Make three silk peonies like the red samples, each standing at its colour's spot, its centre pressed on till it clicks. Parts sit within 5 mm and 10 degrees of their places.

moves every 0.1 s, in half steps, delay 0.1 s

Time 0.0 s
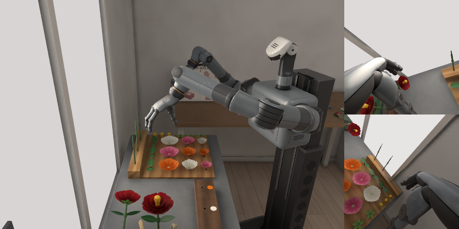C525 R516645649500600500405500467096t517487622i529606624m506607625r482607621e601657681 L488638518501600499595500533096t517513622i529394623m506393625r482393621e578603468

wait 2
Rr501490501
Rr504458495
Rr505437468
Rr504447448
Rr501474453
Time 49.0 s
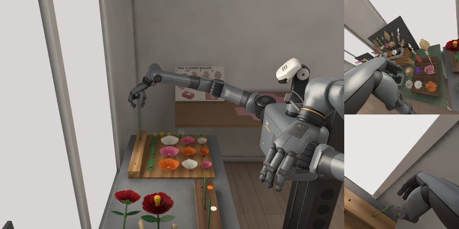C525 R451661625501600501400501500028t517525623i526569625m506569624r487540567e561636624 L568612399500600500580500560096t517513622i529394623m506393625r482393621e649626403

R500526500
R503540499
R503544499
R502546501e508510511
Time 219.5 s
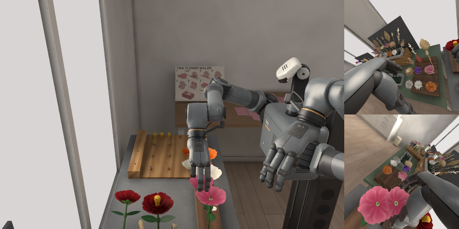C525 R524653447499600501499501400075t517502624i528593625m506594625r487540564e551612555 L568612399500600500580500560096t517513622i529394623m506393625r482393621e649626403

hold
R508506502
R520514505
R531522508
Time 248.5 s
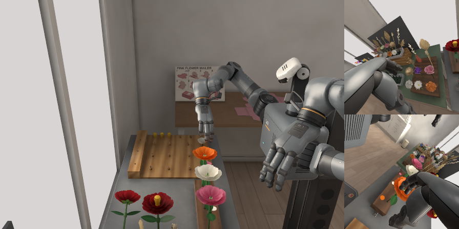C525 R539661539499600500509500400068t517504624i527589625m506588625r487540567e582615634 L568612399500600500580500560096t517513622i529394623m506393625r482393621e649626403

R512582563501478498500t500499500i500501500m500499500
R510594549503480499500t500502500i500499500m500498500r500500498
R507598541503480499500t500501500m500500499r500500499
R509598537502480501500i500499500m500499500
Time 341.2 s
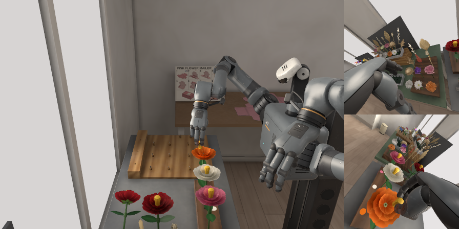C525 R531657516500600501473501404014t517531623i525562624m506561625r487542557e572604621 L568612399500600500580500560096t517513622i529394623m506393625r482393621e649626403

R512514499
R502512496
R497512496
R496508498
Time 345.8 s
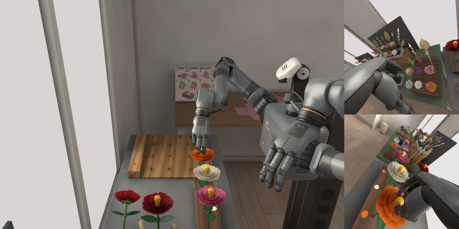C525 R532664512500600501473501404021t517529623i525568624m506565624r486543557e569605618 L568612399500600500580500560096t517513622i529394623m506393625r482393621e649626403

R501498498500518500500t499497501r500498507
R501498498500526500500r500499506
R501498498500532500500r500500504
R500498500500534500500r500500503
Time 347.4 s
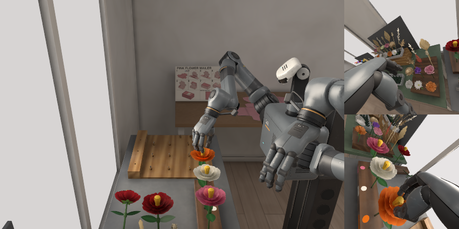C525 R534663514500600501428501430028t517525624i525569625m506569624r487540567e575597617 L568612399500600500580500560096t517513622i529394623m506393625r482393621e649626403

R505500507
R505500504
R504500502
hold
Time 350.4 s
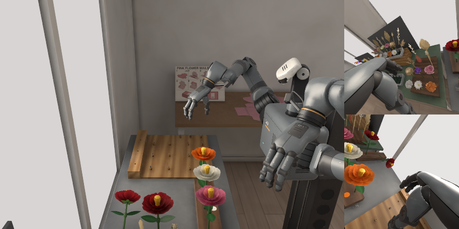C525 R530643558500600500410500457080t516498624i528595625m506595625r487540567e605612640 L568612399500600500580500560096t517513622i529394623m506393625r482393621e649626403

R496494536
R499496521
hold
R499500502
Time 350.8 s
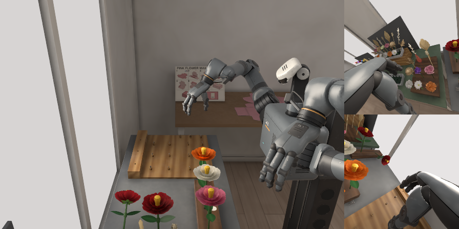C525 R529642563500600500409500459080t516498624i528595625m506595625r487540567e608614642 L568612399500600500580500560096t517513622i529394623m506393625r482393621e649626403

hold
hold
R501500489t500502500i500497500m500497500
R500504473500498500500t500507500i499492500m500492500
R501508447500492500500t500511500i499488500m500488500
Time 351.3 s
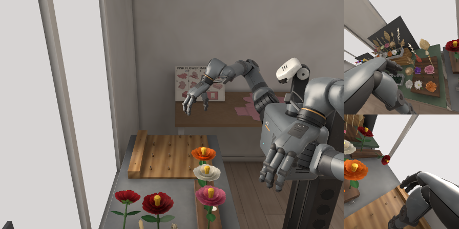C525 R529642562500600500409500459079t516499624i528594625m506595625r487540567e607614642 L568612399500600500580500560096t517513622i529394623m506393625r482393621e649626403

R501510425502486501500t500510500i499488500m500488500
R499512409502478501500t500510500i499488500m500488500e448454466
R500514398500470500500t500510500i499488500m500488500e443450457
R501514396498466499500t500509500i500495500m500493500e440456454
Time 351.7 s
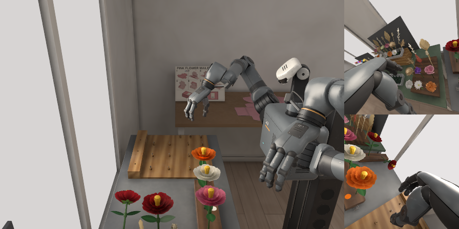C525 R529644548500600501414501449054t516510624i527580625m506581625r487540567e598607636 L568612399500600500580500560096t517513622i529394623m506393625r482393621e649626403

R501516396498466499500t500509500i500495500m500495500e437462447
R501516396497466501500t500500499e437468443
R501514396497466501500t501501499i500495499m500497499r500500498e436474438
R502514394497466501500t500503500i500499500m500498500r500499500e435480433
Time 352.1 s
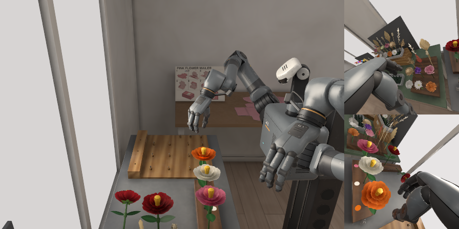C525 R530648523500600501431501428036t517519624i526572625m506572625r487540567e581596621 L568612399500600500580500560096t517513622i529394623m506393625r482393621e649626403

R502514394499466502500t500504500i500499500m500499500r500500499e435486427
R501514396500466500500t500501500i500501500r500500501e437492423
R500514398498466499500t500501500i500499500m500499500e440500422
R499514406497470501500i500501500m500500501e448506428
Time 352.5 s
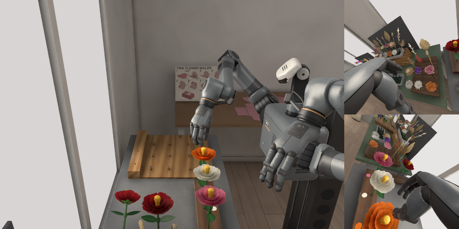C525 R530651500500600502451502413033t517521623i526571624m506571624r487540566e568594605 L568612399500600500580500560096t517513622i529394623m506393625r482393621e649626403

R500512418497476501500m500501500e457508433
R501508434497484501500m500501500
R500506449
R500504467499498502500
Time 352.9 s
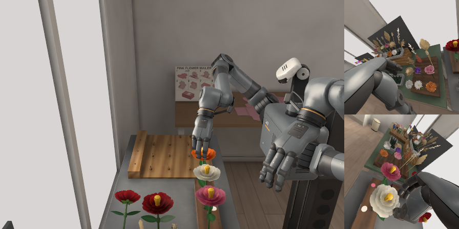C525 R530653485500600501465501406033t517522623i526571625m506571625r487540567e561596594 L568612399500600500580500560096t517513622i529394623m506393625r482393621e649626403

R501502480
R500500491
R501500498498500499500
R500500500
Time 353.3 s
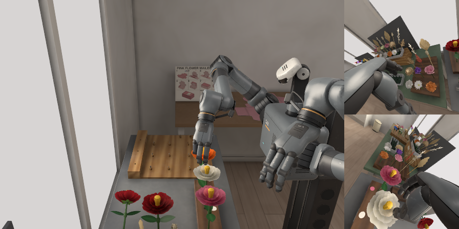C525 R530654480499600501466501406033t517522623i526572625m506571625r487540567e560596589 L568612399500600500580500560096t517513622i529394623m506393625r482393621e649626403

hold
R500500500
R504506500
R511514501
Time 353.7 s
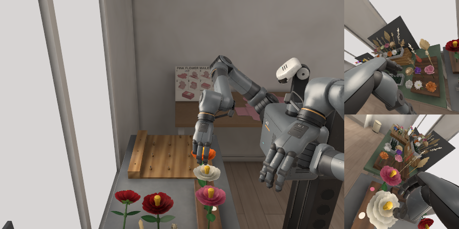C525 R530654480500600501466500406033t517522623i526572625m506571625r487540567e559596590 L568612399500600500580500560096t517513622i529394623m506393625r482393621e649626403

R513524502
R513530502e501498498
R509532500e500498496
R504528500t500503500i500497500m500497500e498502495
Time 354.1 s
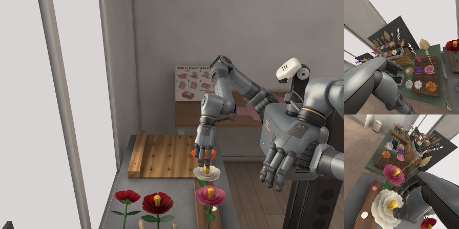C525 R533659480499600501466501406033t517522623i526572625m506571625r487540567e559596589 L568612399500600500580500560096t517513622i529394623m506393625r482393621e649626403

R502522501t500505500i500495500m500495500e497504496
R499514502m500495500e498502499
R499508502t500504500i500495500m500495500
Rt500504500i500495500m500495500
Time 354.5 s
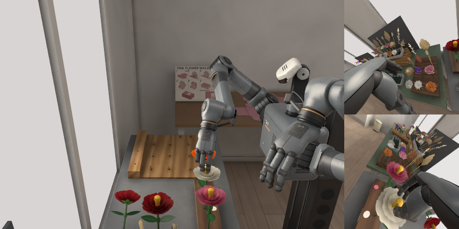C525 R533664480500600501466501406024t517527623i525567625m506567625r487540567e559596589 L568612399500600500580500560096t517513622i529394623m506393625r482393621e649626403

Ri500495500m500495500
Rt500504500i500495500m500495500
Rt500501500i500495500m500495500
Ri500499500m500499500
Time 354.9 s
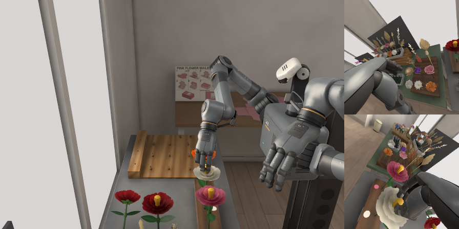C525 R533664480500600501466500406017t517529624i525563625m506562625r487540567e559596589 L568612399500600500580500560096t517513622i529394623m506393625r482393621e649626403

Rt500505499i500498499m500499499r500500499
R500500500i500499499r500500497
Rt501506499i500497499m500498499
Rm500497499r500500497
hold
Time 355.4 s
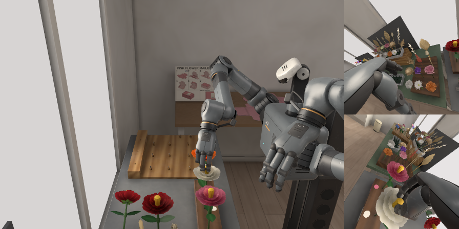C525 R533664480500600501466501406015t517530624i525562625m506561625r487540564e559596589 L568612399500600500580500560096t517513622i529394623m506393625r482393621e649626403

R500500500500504500500
R498500499500512500500t500505499r500501498
R497500496500520500500
R497500496500526500500
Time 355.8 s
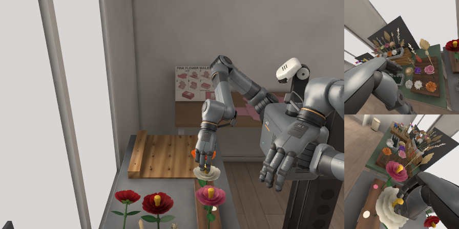C525 R532664480500600501460500408015t517530624i525562625m506561625r487541562e560594588 L568612399500600500580500560096t517513622i529394623m506393625r482393621e649626403

R497498496500532500500
R495500496500534500500e520472476
R495500496500532500500
R497500496500528500500
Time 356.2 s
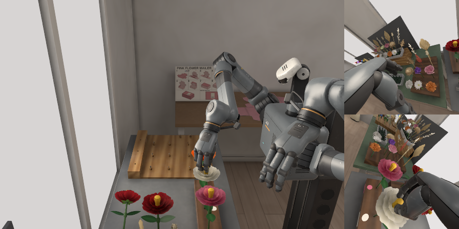C525 R532664479500600501440501420015t517530624i525562625m506561625r487541561e564589583 L568612399500600500580500560096t517513622i529394623m506393625r482393621e649626403

R496500498500522500500
R498500499499516502500
R498500499499510502500
hold
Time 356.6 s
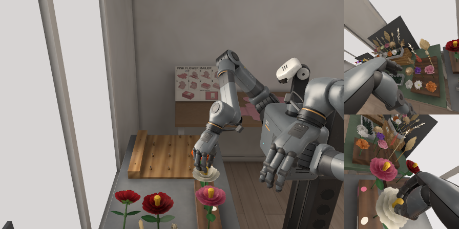C525 R531664478500600501429500429015t517530624i525561625m506561625r487541561e565588581 L568612399500600500580500560096t517513622i529394623m506393625r482393621e649626403

hold
R500498500
Rt501504499i500498499m500498499
Rt500501500i500499500m500499500
Rt500499500i500501500m500501500
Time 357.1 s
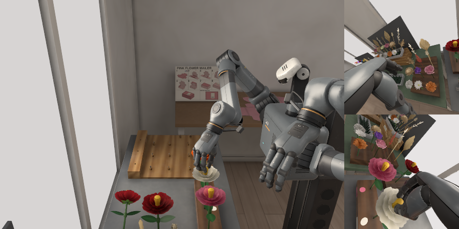C525 R531663478499600501428500430015t517530624i525562625m506561625r487541561e565588581 L568612399500600500580500560096t517513622i529394623m506393625r482393621e649626403

Rt500498500i500502500m500502500
Rt500498500i500502500m500502500
Rt500497500i500503500m500503500
Rt500499500i500503500m500504500r500500502
Rr500499504
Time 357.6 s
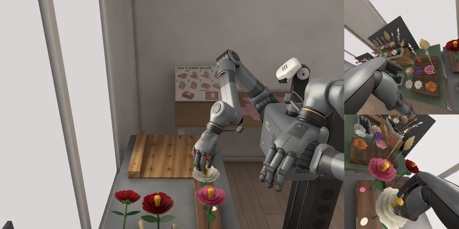C525 R531663478499600500428500430021t517527624i525564625m506564625r487541561e565588581 L568612399500600500580500560096t517513622i529394623m506393625r482393621e649626403

Ri500502500m500503500r500499504
R501496503t500498500i500503500m500503500r500499503
R505496504r500500502
R506496505i500502500
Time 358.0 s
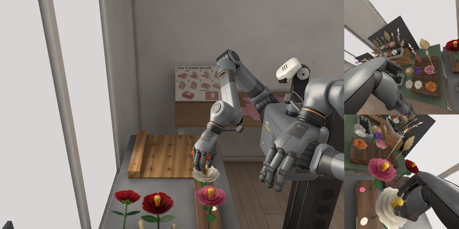C525 R531663479499600500428500430025t517526624i525567625m506568625r487540565e565588581 L568612399500600500580500560096t517513622i529394623m506393625r482393621e649626403

R508498506r500500501
R507500508
R505500507
R505500507
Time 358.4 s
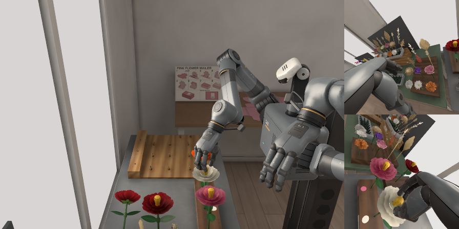C525 R533663480499600500428500430027t517525624i526569625m506569625r487540566e566587583 L568612399500600500580500560096t517513622i529394623m506393625r482393621e649626403

R508500506
R506500505
R505500504
R503500504
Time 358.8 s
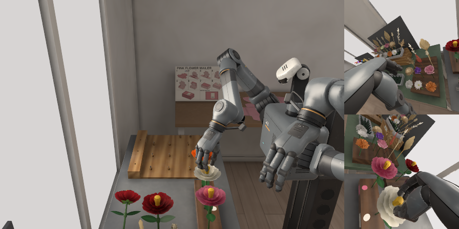C525 R534663481499600500428500430027t517525624i526569625m506569625r487540566e567587584 L568612399500600500580500560096t517513622i529394623m506393625r482393621e649626403

hold
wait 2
R497494496
R494486495
R495472496
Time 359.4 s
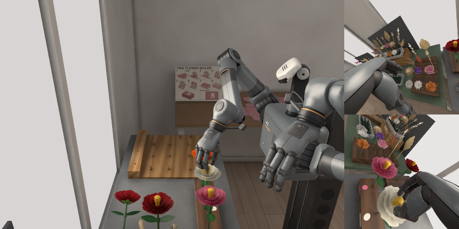C525 R534662481499600501428500430027t517525624i526569625m506569625r487540566e567587584 L568612399500600500580500560096t517513622i529394623m506393625r482393621e649626403

R499460497e513488502
R500456500e514488502
R500458500e510492503
R500470500
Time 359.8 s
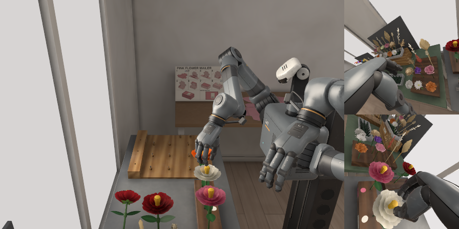C525 R533654480499600500428500430027t517525624i526569625m506569625r487540566e569585585 L568612399500600500580500560096t517513622i529394623m506393625r482393621e649626403

R498480499
hold
hold
hold
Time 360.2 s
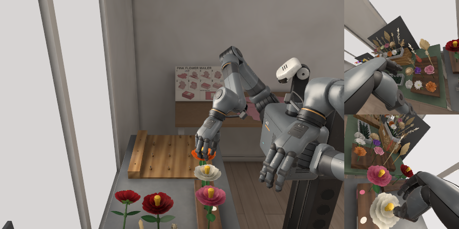C525 R533650480499600500428500430027t517525624i526569625m506569625r487540566e569584585 L568612399500600500580500560096t517513622i529394623m506393625r482393621e649626403

R500500513t500495500i500505500m500505500
R500498529t500489500i501510500m500510500
R496494554500504500500t500485500i501515500m500515500
R495492575501506498500t500482500i502517500m500517500e523502562
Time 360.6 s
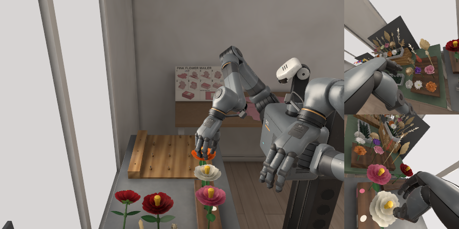C525 R533650483499600500428500430035t517521624i526573625m506573625r487540566e570585588 L568612399500600500580500560096t517513622i529394623m506393625r482393621e649626403

R495490593501510498500t500482500i502517500m500517500e534504576
R496488600502512501500e541510582
R497488603502514501500e543518585
R496488605500516500500e547524582
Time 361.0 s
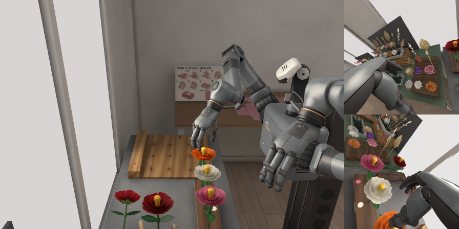C525 R532648504499600501423500436078t516499624i528594625m506594625r487540566e579587608 L568612399500600500580500560096t517513622i529394623m506393625r482393621e649626403

R495488607501516498500e550530580
R494488604503514499500e551534573
R494488604503514499500e551540569
R494488604503516499500e554546568
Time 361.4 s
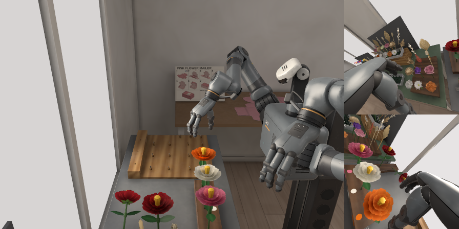C525 R531646524500600500417500444080t516498624i528595625m506595625r487540566e587593621 L568612399500600500580500560096t517513622i529394623m506393625r482393621e649626403

R495488602502516501500e554550559
R495488602502514501500e554552553
R494488595501512498500e550550544
R496492582501510498500e543544532
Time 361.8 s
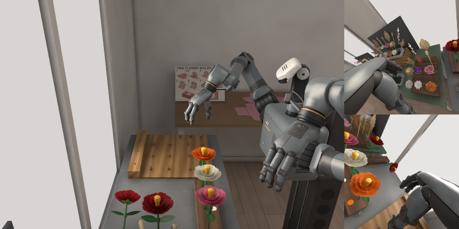C525 R530643546500600500411500454080t516498624i528595625m506595625r487540566e599604635 L568612399500600500580500560096t517513622i529394623m506393625r482393621e649626403

R497494567503508499500
R497494552
R497494534
R497496521
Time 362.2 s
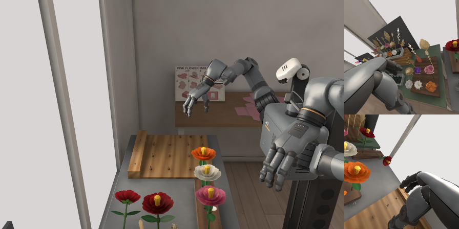C525 R529642561500600501409501458080t516498624i528595625m506595625r487540566e607613641 L568612399500600500580500560096t517513622i529394623m506393625r482393621e649626403

R497498510
hold
hold
hold
